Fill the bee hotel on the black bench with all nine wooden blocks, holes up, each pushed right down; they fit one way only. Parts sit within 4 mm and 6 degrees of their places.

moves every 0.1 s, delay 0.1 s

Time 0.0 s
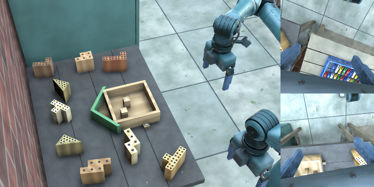C548 R565734478501600500545500411110e607696538 L572734383501600500545500411110e622673327

hold
R500503500 L500503500
R500510500e500509500 L500510500e500509500
R500516500e500518500 L500517500e500517500
R500518500e499521500 L500518500e500520500
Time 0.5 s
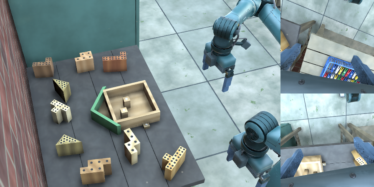C548 R565737478501600500545500411110e607697538 L572737383501600500545500411110e622675327

R500513500e500515500 L500513500e500514500
R500506500e500507500 Le501507499
hold
hold
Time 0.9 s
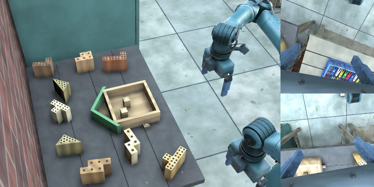C548 R565742478501600500545500411110e607704538 L572742383501600500545500411110e622681327

hold
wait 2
R498501498499501500500
R494501495498502499500
R489502491497503499500
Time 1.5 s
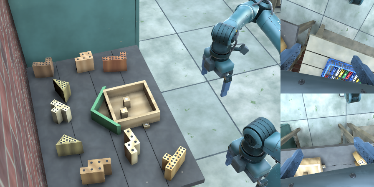C548 R565742477501600499544499410110e607704538 L572742383501600500545500411110e622681327

R484503488496504499500
R481503484494506498500
R477504481494507497500
R474505477494507496500
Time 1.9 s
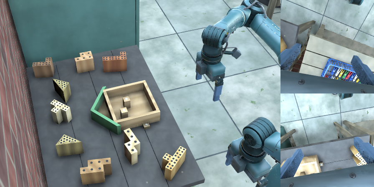C548 R558743471503600492537491408110e600707535 L572742383501600500545499411110e622681327

R472506472494508496500e468514481 Le500500500
R471507468494509496500e467512478
R470507464495510495500e466511474
R470509460496510494500e464510468
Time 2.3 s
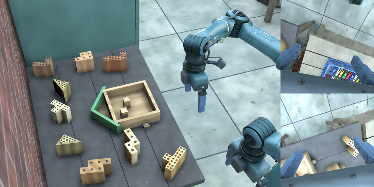C548 R546746459509598483524481405110e586713527 L572742383501600500545499411110e622681327

R471509455497510494500e464509463
R473510452499510494500e466506460
R474510449501511494500e467504454
R477509447502511495500e470500451
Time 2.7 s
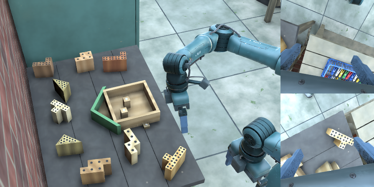C548 R533749439516596479508477403110e571717511 L572742383501600500545499411110e622681327

R480508446503511496500e474498449
R483507447505510498500e479495449
R486506448506510499500e483491448
R489504450506510500500e487490448
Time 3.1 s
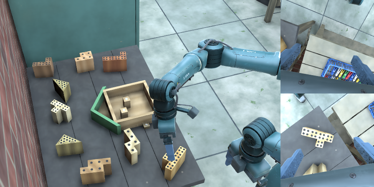C548 R525753416518597482491483402110e559716489 L572742383501600500545499411110e622681327

R491502452507510502500e491489448
R493501455507510503500e496489451
R495499459506510504500e499487454
R497497463506509505500e502488458
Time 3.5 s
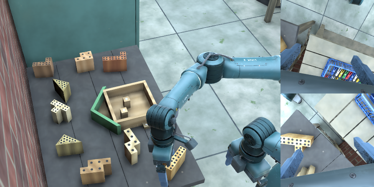C548 R522753396514598490477493403110e555711466 L572742383501600500545499411110e622681327

R498496467506508505500e505489462
R498495471505507505500e507489467
R499496476504506505500e507491472
R499496481503505505500
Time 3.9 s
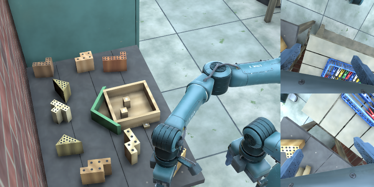C548 R521752383506600497466499406110e557706449 L572742383501600500545499411110e622681327

R500495485502504505500
R500497489501503503500
R500498494501502502500
hold
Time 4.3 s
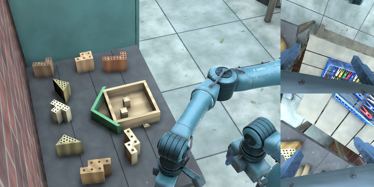C548 R521750377501600500461500408110e560704441 L572742383501600500545499411110e622681327

R500500499
hold
R500500500
hold
B500498500
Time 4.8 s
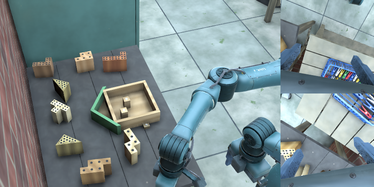C548 R521750376500600500460500408110e560703440 L572742383501600500545500411110e622681327

B498494499
B497489497
B496483496
B495479495
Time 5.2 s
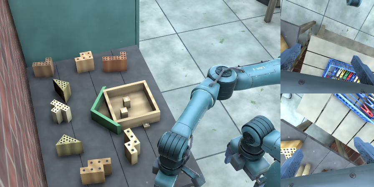C548 R520750379500600500460500408110e559703443 L571742386501600500545500410110e621681330

B493475495
B492471494
B492468493
B491465493
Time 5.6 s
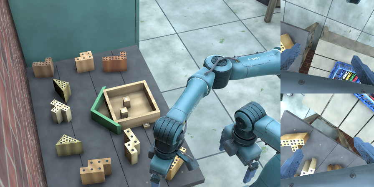C548 R518750392500600500459500409110e558703455 L569742398501600500543500410110e618681341

B491464492
B490463492
B490463492
B490463492
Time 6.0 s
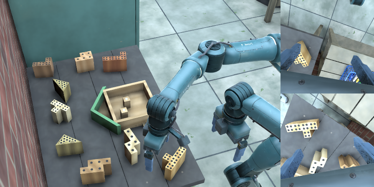C548 R514750412500600500456500410110e555703474 L565742416501600500541500409110e613681358

B491464492
B492466493
B492469494
B493473494
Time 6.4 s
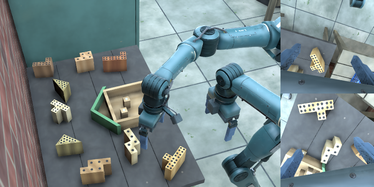C548 R510750431500600500454500411110e553703492 L561742434501600500539499408110e608681375

B494477495
B495481496
B496485497
B497490498
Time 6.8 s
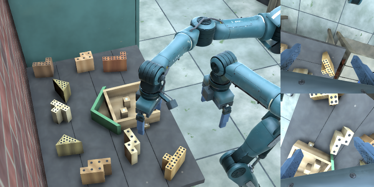C548 R508750444500600500453500412110e552703504 L559742446501600500537499407110e605681386

B499495499
B502497499
B509494499
B516488498
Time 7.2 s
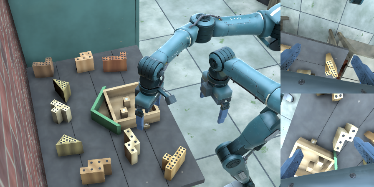C548 R508750447500600500453500412110e551703508 L559742449500600500537499407110e604681390

B524483498
B531478497
B537473496
B542469496
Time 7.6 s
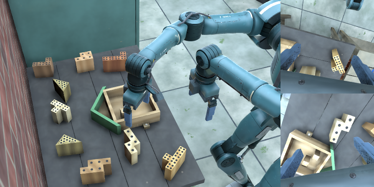C548 R496750451500600500452500412110e540703511 L547742453500600500536500407110e592681393

B547467495
B549465495
B551463495
B551463495
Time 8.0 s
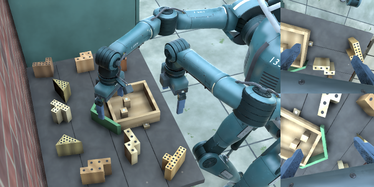C548 R476750458500600500451500413110e518703518 L527742459500600500535500406110e568681399

B551464495
B549465495
B546467496
B541470496
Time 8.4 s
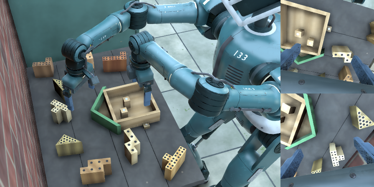C548 R449750467500600500450500414110e492703527 L500742468501600500534499406110e540681407

B536474496
B530479497
B523484498
B516489498
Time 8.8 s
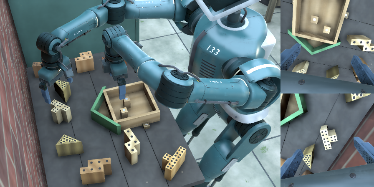C548 R428750475500600500449500414110e474703534 L480742475501600500533499406110e520681414

B508494499
hold
hold
hold
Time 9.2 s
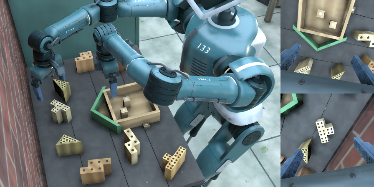C548 R421750478500600500448500414110e468703536 L473742477501600500532499405110e515681415

hold
R499502500500500500460
R500507501500500500460
R500516501500500500460
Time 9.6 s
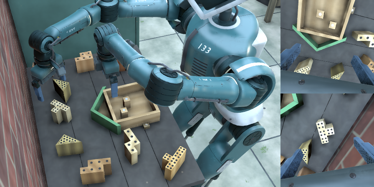C548 R422750478500600500448500414107e469704536 L473742477501600500532499405110e515681415

R499530502
R498538503
R498534503
R499522501
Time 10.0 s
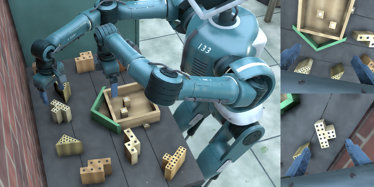C548 R421762479500600500448500414071e468709537 L473742477501600500532500405110e515681415

R500510500
hold
R500500501
hold
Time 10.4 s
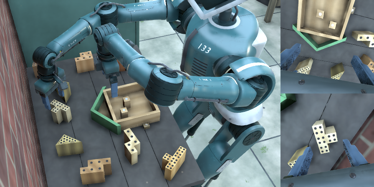C548 R421768479500600500448500414067e468712537 L473742477501600500532500405110e515681415

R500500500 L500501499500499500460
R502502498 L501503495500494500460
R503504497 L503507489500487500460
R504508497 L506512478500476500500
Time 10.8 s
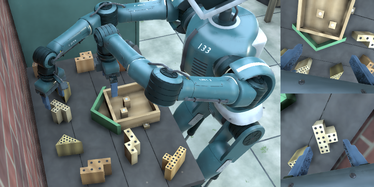C548 R421768479500600500448500414067e468712538 L473742476501600500536500407098e515681415

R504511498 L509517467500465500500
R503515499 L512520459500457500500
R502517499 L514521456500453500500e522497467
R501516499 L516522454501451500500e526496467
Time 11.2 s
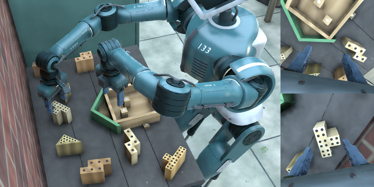C548 R423772478500600500448500414067e468715538 L477749464500600499575499434067e521681404

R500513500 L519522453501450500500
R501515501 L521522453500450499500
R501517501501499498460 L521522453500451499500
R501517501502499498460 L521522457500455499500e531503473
